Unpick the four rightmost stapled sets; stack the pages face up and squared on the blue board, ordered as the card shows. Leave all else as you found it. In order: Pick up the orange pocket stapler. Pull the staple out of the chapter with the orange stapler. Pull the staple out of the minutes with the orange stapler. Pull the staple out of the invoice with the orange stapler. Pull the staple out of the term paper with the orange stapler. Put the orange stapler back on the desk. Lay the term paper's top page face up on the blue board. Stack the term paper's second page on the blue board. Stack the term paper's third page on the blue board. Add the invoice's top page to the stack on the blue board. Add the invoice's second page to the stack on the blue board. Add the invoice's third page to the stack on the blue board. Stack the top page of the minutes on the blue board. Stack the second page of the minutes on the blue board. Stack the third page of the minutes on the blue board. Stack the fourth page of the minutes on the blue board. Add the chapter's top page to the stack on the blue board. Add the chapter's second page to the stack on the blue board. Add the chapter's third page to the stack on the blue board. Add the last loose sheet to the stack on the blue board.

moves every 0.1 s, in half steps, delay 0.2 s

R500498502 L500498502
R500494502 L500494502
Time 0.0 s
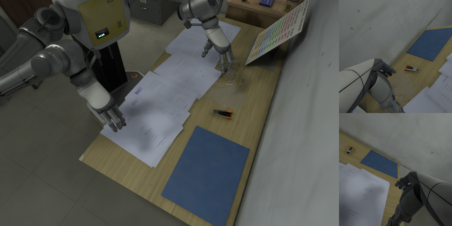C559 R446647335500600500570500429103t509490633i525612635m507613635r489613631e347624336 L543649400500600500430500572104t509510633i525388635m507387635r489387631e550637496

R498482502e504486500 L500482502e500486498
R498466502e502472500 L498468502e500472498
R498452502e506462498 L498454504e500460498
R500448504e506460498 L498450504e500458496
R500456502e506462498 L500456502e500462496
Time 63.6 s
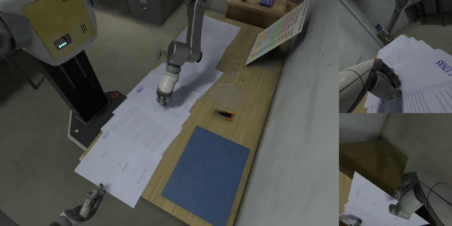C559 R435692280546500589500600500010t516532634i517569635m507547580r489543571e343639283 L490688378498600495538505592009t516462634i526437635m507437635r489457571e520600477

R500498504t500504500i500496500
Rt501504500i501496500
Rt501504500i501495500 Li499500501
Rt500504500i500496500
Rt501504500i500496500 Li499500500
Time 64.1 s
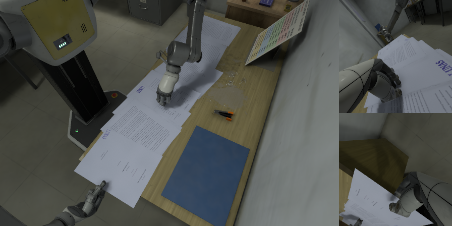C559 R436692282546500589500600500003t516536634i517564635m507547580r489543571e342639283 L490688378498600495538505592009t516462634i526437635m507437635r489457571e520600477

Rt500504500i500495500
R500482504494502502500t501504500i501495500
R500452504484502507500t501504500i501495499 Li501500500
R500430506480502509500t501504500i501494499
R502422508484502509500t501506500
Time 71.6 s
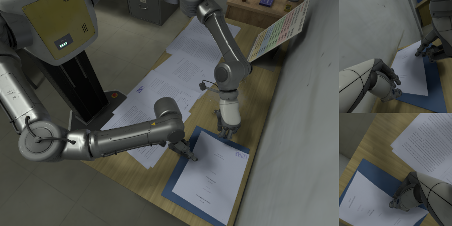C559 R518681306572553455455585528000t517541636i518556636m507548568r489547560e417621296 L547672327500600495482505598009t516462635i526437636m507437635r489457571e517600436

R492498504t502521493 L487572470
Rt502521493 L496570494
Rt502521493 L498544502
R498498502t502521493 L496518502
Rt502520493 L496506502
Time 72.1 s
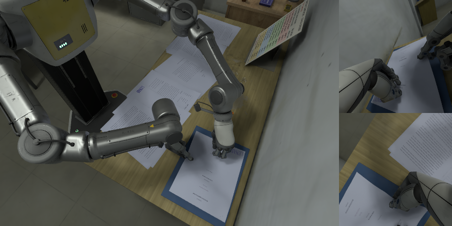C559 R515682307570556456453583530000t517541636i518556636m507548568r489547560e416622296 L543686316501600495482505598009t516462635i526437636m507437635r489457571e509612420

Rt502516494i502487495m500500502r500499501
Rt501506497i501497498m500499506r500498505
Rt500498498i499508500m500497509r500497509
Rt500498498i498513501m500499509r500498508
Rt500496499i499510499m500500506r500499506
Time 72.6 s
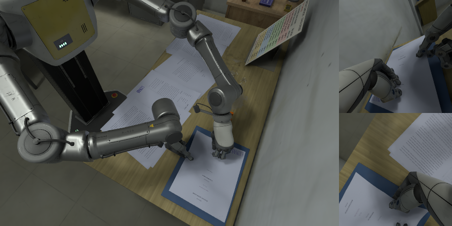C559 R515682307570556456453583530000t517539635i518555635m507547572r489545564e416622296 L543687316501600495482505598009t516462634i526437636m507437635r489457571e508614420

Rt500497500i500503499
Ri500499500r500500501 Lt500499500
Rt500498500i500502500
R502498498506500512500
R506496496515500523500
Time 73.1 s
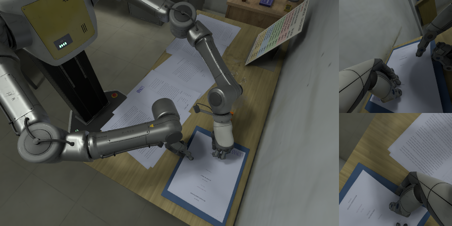C559 R515682307570556456453583530003t516536634i517565635m507547580r489543572e416622296 L543687316501600495482505598009t516462635i526437636m507437635r489457571e508614420

R506494498519500531500t499496500i499503500
R498496502519500531500t499497500 Lt500499499
R478496511515500523500t499495500i499505500
R459494520509500514500
R449488524504500508500 L496504502
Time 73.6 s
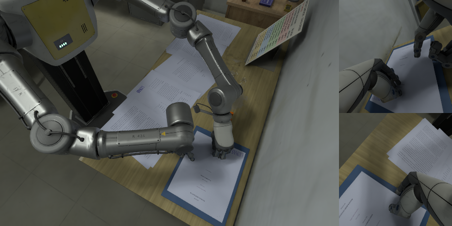C559 R514682307556575465436566540009t516532634i516569635m507547580r489543571e423620301 L543687316501600495482505598009t516462634i526437636m507437635r489457571e508614420

R453480522 Lt500499500
R471484515
R488492506
R496498502
hold
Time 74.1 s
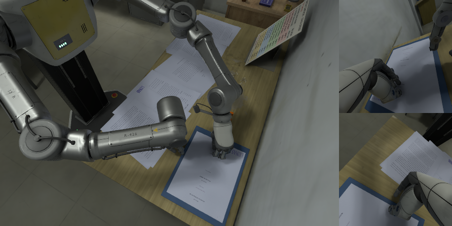C559 R504679312552579468433562541014t515529634i516572635m507547580r489543571e418620297 L543687316501600495482505598009t517462634i526437636m507437635r489457571e508614420

R498500502 L496502502t500499501
R489500516500488500500 L496486502
R475500537500474498500 L496466504
R466500547500466498500 L483460535
R466500551500464498500 L465468575t500501500
R468500551500464500500 L456478604
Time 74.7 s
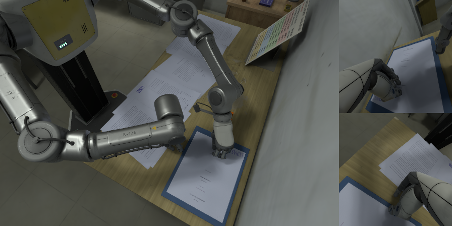C559 R502680316555579472430562536014t515529634i516572635m507547580r489543571e416620295 L543685316501600495482505598008t517461635i526437636m507437635r489457571e509611420

R470500549500464500500 L452480608
R470502547500464500500 L446484604500504502500
R468502545500464500500 L440488598502508502500e515444575
R468502545500464500500 L432492595502514502500e506442560
R470500545502464500500 L425496587502520502500e502452550
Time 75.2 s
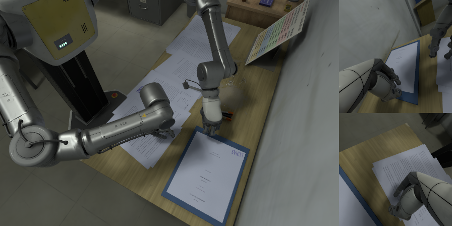C559 R495680329562578491423563511014t515529634i516572635m507547580r489543571e412621293 L533679339502600493482507598009t516462635i526437636m507437635r489457571e519591444

R472502545502464500500 L417504581502528502500e504488558
R474500545500464498500 L413506571502534502500
R470502547500464500500 L408512566502538502500
R470502547500464500500 L406512560502540502500
R470500547500464500500 L406514554502540502500
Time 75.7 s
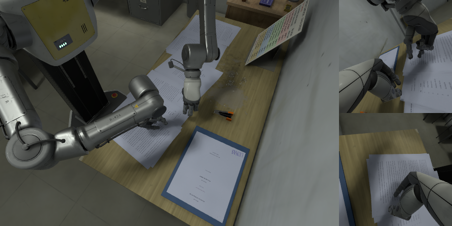C559 R487681342562577512424564485014t515529634i516572635m507547580r489543571e410622292 L514679361501600494502506600009t516462635i526437636m507437635r489457571e520580459

R470502547502464500500 L408516552502538502500
R472502547502464500500 L428530541502530502500
R472502547500464498500 L453546528500520502500
R476512543500468498500 L476538513500510502500
R477524535500474500500
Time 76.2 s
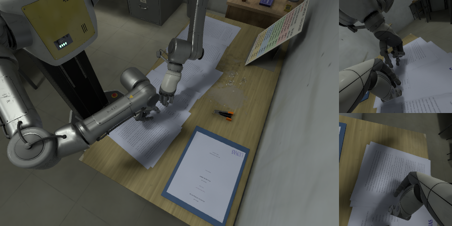C559 R479682356555577532433564462014t515529634i516572635m507547580r489543571e410623292 L492684375499600495534505594009t516462635i526437636m507437635r489457571e521588470

R480520511502486500500
R481508483 L496504500
R477502463500498500500
R474500453i500501501 Li500499500
R472500449 Lt500500499
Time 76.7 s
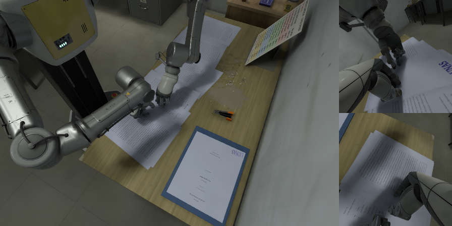C559 R474685361549576542442565450013t515529634i516571635m507547580r489543571e409624292 L489688376498600495538506592009t516462635i526437636m507437635r489457571e521593471

R472498447
R472500447 Lt500501500
R472500449i500502500 Lm500501500
R481498467i499503500
R491498486
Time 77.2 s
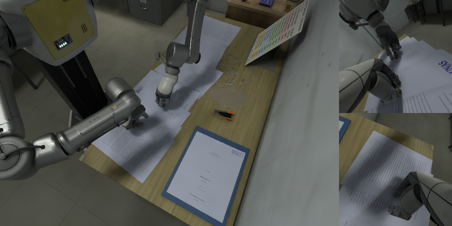C559 R467686348549576542442565450013t515529634i517571635m507547580r489543571e397622284 L489688376498600495538506592009t517462634i526437636m507436635r489457571e521593471

R498488498
R498472498 Li500501500
R485472471
R468484437i500499500
R455492418
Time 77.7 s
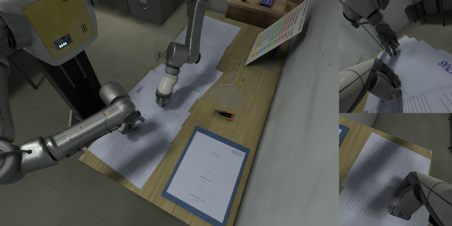C559 R465683343549576542442564450014t515529634i516573635m507547580r489543571e393619281 L489688376498600495538506592008t517462634i526437636m507437636r489457571e521593471

R453494412 Lt500501500m500500499
R453494412 Lt500501501
R455494416 Lm500499500
R470496441
R487498476 Li500500499
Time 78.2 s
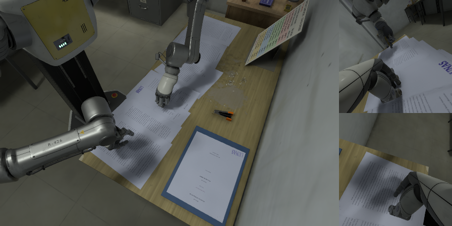C559 R454680324549576542442565450014t515529634i516572635m507547580r489543571e373612274 L489688376498600495538506592008t516462634i526437636m507437635r489457571e521593471

hold
Lt500501500
Li500499501
hold
Lt500502500
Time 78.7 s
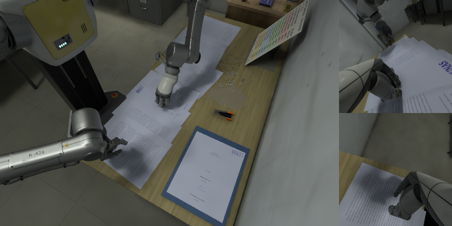C559 R450680316549576542442565450014t515529634i516572635m507547580r489543571e365610273 L489688376498600495538506592008t517461635i526438635m507437635r489457571e521593471

R500498504
hold
hold
hold
R492526488
R485546475
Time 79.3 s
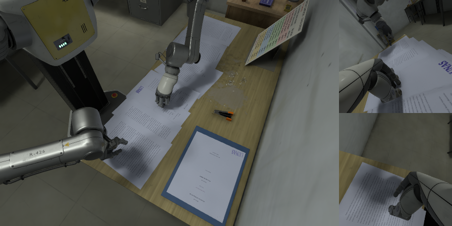C559 R451680316549576542442564450014t515529634i516572635m507547580r489543571e366610273 L489688376498600495538506592009t517462634i526437635m507437635r489457571e521593471

R481538465
R480512459
R476502451
R474500441i500504501 Lt500502501
R471500433i499506501
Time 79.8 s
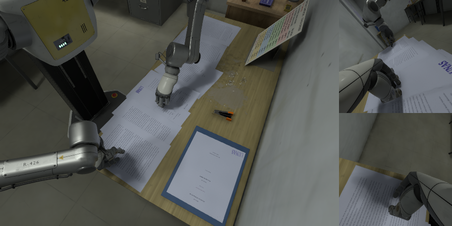C559 R447687308549576542442565450012t515529634i517569635m507547580r489543571e360611273 L489688376498600495538506592009t516462634i525437635m507437635r489457571e521593471

R471500435
R480500459i499507501
R493498484
R498484498506500494500i499508501
R494472494513496485500
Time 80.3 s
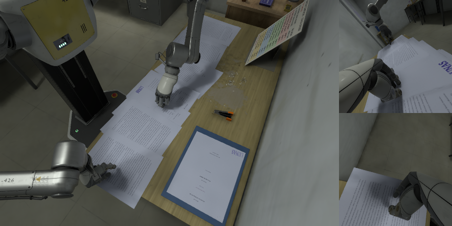C559 R441687294549576542442565450012t515529634i517569635m507547580r489543571e350608273 L489688376498600495538506592009t516462634i525437635m507437635r489457571e521593471

R483476475521490481500i500502501
R476488453527486479500i500497500
R476496443529486477500
R476496441529486475500i500497499
R476496441529484475500
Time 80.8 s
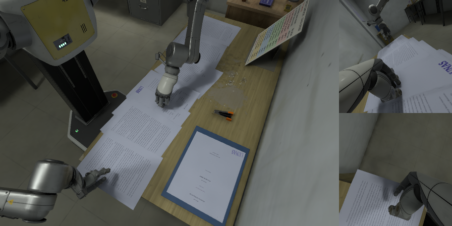C559 R438682288554561557455579458015t515529634i516575636m507547580r489543571e340606274 L489688376498600495538506592009t516462634i525437635m507437635r489457571e521593471

R476498443529484475500i500499500
R480508453529486475500
R485518463529486477500 Lt500501500
R491534476529484477500
R496546490527484477500 Li501499500
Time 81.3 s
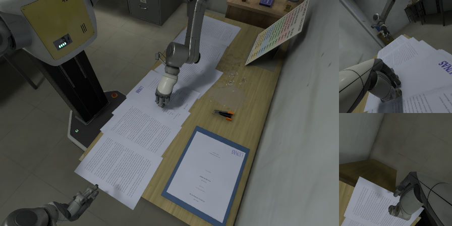C559 R432682274555532577478595477014t515529634i516573636m507547580r489543571e333614277 L489688376498600495538506592009t516462635i525437635m507437635r489457571e521593471

R498552496527484477500
R498548498527486479500
R500530500518492487500 Li500499500
hold
hold
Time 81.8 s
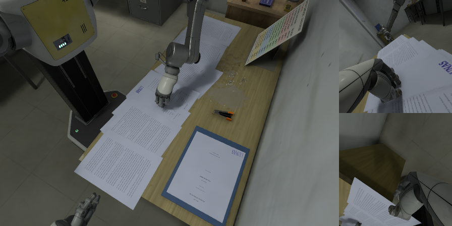C559 R430692271547500588499600500014t515529634i516573636m507547580r489543571e343633280 L489688376498600495538506592009t516462634i526437635m507437635r489457571e521593471

hold
Lt500501501
Li499500500
R502498510
R509498524500502500500
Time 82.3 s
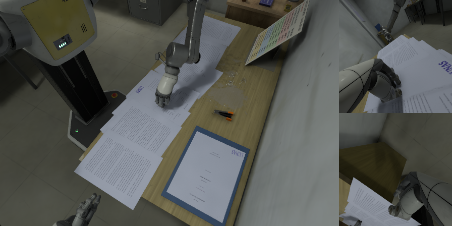C559 R430693271546500589500600500014t515529634i516573636m507547580r489543571e345636281 L489688376498600495538506592009t516462635i526436635m507437635r489457571e521593471

R513498536500504500500t500502501i500497500
R520496541t500502500i500496499 Lt500501500i500501500
R520498539t500507498i501492498m500500498r500500498
R515498529t500502500i500497500m500500501r500501500
R507498518t500502501i500498501r500500501
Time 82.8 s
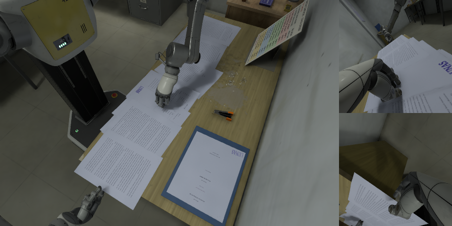C559 R434692278548500588500600500011t515531634i516569635m507547580r489543571e342636281 L489688376498600495538505592009t516462635i525437635m507437635r489457571e521593471

Rt500501501i500499501r500500501
Rt501504500i501495500 Li501500500
Rt501505500i501495500 Lt500501500
Rt501505500i500495500
Rt501504500i500495500
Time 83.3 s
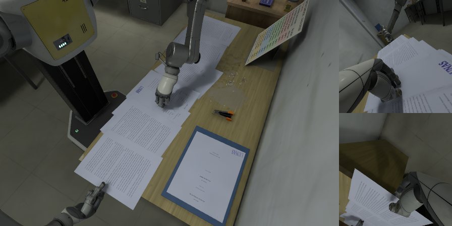C559 R435693281548500588500600500003t516536634i517564636m507547581r489544572e342636282 L489688376498600495538506592009t516462635i526437635m507437635r489457571e521593471

Rt501504500i501495500
Rt501504500i501495500
R500482502494500502500t501504500i501495499 Li499500500
R502452504484500507500t501505500i501494498
R502428506480502509500t501506499
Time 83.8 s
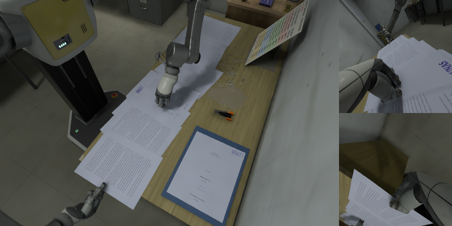C559 R435692281548500588500600500000t517541635i518558636m507547581r489544572e342636282 L489688376498600495538506592009t516462634i526437635m507437635r489457571e521593471

R502422510484502509500t501504499i500497499
R502422512490502506500t501509497i501491497m500500498r500500499e485438485 L498492502
R504418512492502506500t502514495i502485495m500500496r500500497 L498474502
R504414512490504506500t502517494i503483494r500500497 L506462500
R505410514490504506500t502518494m500500496r500500497 L518462495t500499500
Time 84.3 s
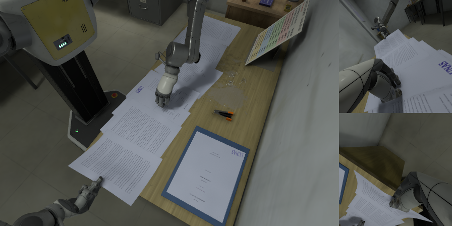C559 R436675283549515586493599487000t517542635i518558636m507547579r489544571e336622278 L489687376498600495538505592009t516462634i525437635m507437635r489457571e521593471

R505408514490504506500t502518494i502483494m500500497r500500497 L524468491
R507402514488502506500t502517494m500500497r500500497 L528474489
R511398514488504506500t502518493m500500497r500500497 L530474487
R517398515490510506500t503521493i503483493m500500497r500501497 L530472489
R531402517490518506500t503521493m500500497r500501497 L530472489
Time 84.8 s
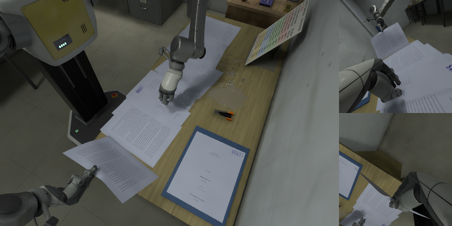C559 R438652286551526582486596478000t517541635i518555635m507547574r489544566e332605276 L494679374498600495538505592009t517462634i525437635m507437635r489457571e521590473

R545412516492526506500t503521493m500500497r500501497 L530474489
R557430516494534504500t503522493m500501497 L530478489500496500500
R561450514498538502500t503522493r500501498 L534480487
R561466512500538502500t503522493m500501499 L533484485500494500500
R562472510500538502500t503522493i503483493m500501499r500501499 L535486485500492500500
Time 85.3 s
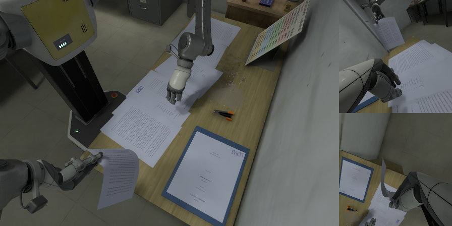C559 R449631288566535566475594475000t517541636i518555635m507547569r489545561e336593275 L502672370498600495537505593009t517462634i525437635m507437635r489457571e521589473

R562472512498538500500t503522493 L535488485500490498500
R563472514498540500500t503522493 L536492487500490498500
R563476514498540500500t503522493e556486494 L536494487498490500500
R567482513498540498500t503522493e564486496 L535496485498488500500
R571488515500538496500t503522493i502482493e570492497 L535500485500488498500
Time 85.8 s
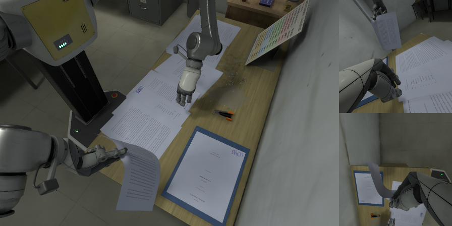C559 R467624290585536539467593485000t517541636i519555635m507549567r489546560e346591273 L512670366498600495530505595009t517462634i525437635m507437635r489457571e521589471

R573494517500538494500t503522493 L535500485500486498500
R577502517498538492500t503522493 L537500485500486500500
R579510519498538490500t503523493 L535500485500486500500
R581516521498538488500t503522492 L535500485500488498500
R581524521497538486500t503522492 L535500485498488498500
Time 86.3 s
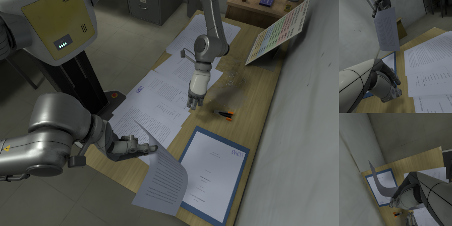C559 R487622292595532508469595495000t517541636i518555635m507549567r489546560e364588272 L522670361498600495518505598009t517462634i525437635m507437635r489457571e521589468

R581532523497536486500t503522492 L536500487498486498500
R583538525497536484500t503522493 L536500487500486498500
R585542525495536482500t503522493 L535498485500486498500
R585544523495536480500t503522493 L535500483500486500500
R585546523495534480500t503522492 L535500483500486500500
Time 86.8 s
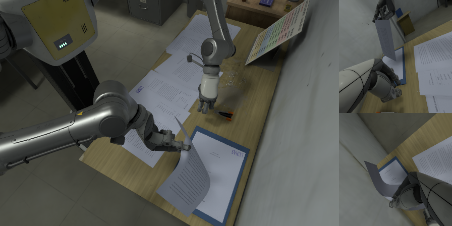C559 R510630296595519477481598502000t517541636i518555635m507549567r489546560e388592276 L532670357500600495507505600009t517462634i525437635m507437635r489457571e521590464

R587546525497534482500t503522492 L535500485500488498500
R561560522500528492500t503522492 L535500485500488498500
R517584519506514508500t503522493 L533500485500486498500
R482600513511504522500t503523493 L533498483500486498500
R470602509517502529500t503523493 L533496481498486498500
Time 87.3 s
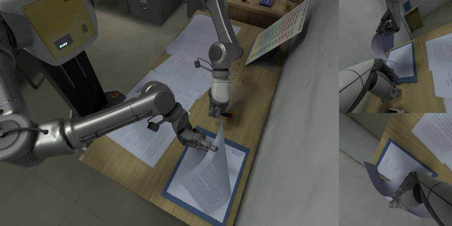C559 R529643300587507452494600503000t517541636i518555635m507549567r489546560e412603289 L542671352500600495495505600009t517462634i525437635m507437635r489457571e521590458

R472594509519500533500t503522492 L533500483498488498500
R476590511519500535500t503522492 L535502485500488498500
R478582511519500533500t503522492 L528500489500490500500
R480578511519500533500t503522492 L512496494
R480560509515500527500t503522493 L500496500500498498500
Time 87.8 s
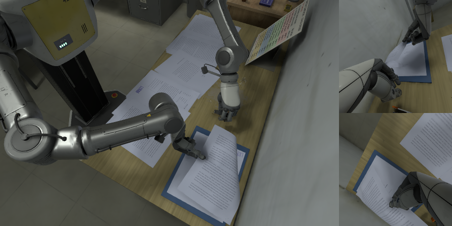C559 R523669303581537454467593518000t517541636i518555635m507549567r489546560e416613293 L551672348501600495483505598009t517462634i525437635m507437635r489457571e520592452

R478534511511500518500t503523493
R472516513t503523493 L491498478
R469504515502500504500t503522492 L480498437
R472502511502500504500t503522492 L475498427
Rt503522492 L484498457
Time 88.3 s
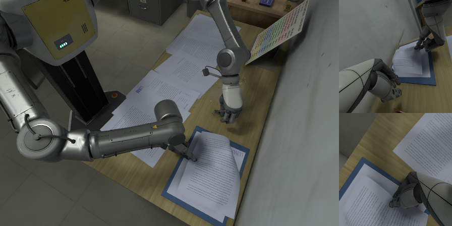C559 R517682307573554459453584527000t517542636i518555636m507549567r489546560e417618296 L551672344501600495482506598009t517462634i525437635m507437635r489457571e520592449

Rt503523492
Rt503523493
Rt503523493
Rt503523492
Rt503522492
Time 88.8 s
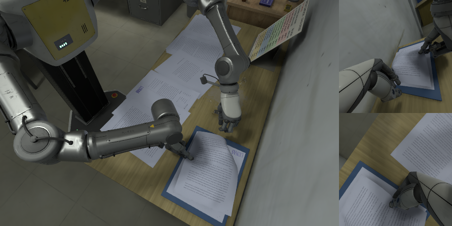C559 R515682308572556459451583528000t517541636i518555635m507549567r489546560e416618294 L549672337501600495482505598009t517462634i525437635m507437635r489457571e518593441

R496498500t503522492
Rt503522492
Rt503523493
R498498500t503523493
Rt503523492
Rt503522492
R500490500498500498500t503522492
